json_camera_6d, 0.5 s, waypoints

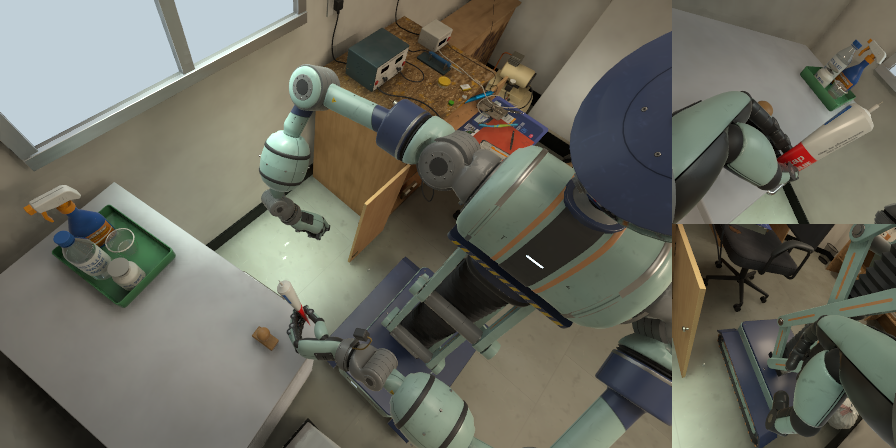R -80 28 1154, -9 46 88, 100 8 6, 16, tips 17 25 107, 17 69 108, 6 43 74, -10 40 66. L -80 207 831, -34 -57 74, 90 -43 8, 7, tips 16 -35 125, 21 -57 125, 4 -56 124, -12 -52 122. Camera 1785, 8 -47 -88
{"right": {"position": [-0.080, 0.028, 1.154], "rotation": [0.045, -0.882, 0.468, 0.995, 0.081, 0.056], "gripper": 0.016, "thumb": [0.017, 0.025, 0.107], "index": [0.017, 0.069, 0.108], "middle": [0.006, 0.043, 0.074], "ring": [-0.010, 0.040, 0.066]}, "left": {"position": [-0.080, 0.207, 0.831], "rotation": [-0.270, -0.698, -0.663, 0.901, -0.426, 0.082], "gripper": 0.007, "thumb": [0.016, -0.035, 0.125], "index": [0.021, -0.057, 0.125], "middle": [0.004, -0.056, 0.124], "ring": [-0.012, -0.052, 0.122]}}

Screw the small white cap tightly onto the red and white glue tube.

{"right": {"position": [0.003, 0.062, 1.266], "rotation": [-0.521, -0.768, 0.372, 0.849, -0.421, 0.319], "gripper": 0.016, "thumb": [0.017, 0.026, 0.107], "index": [0.018, 0.068, 0.108], "middle": [0.006, 0.044, 0.075], "ring": [-0.010, 0.040, 0.066]}, "left": {"position": [-0.080, 0.207, 0.830], "rotation": [-0.270, -0.698, -0.663, 0.901, -0.426, 0.082], "gripper": 0.000, "thumb": [0.017, -0.053, 0.119], "index": [0.020, -0.043, 0.120], "middle": [0.005, -0.054, 0.123], "ring": [-0.012, -0.049, 0.120]}}
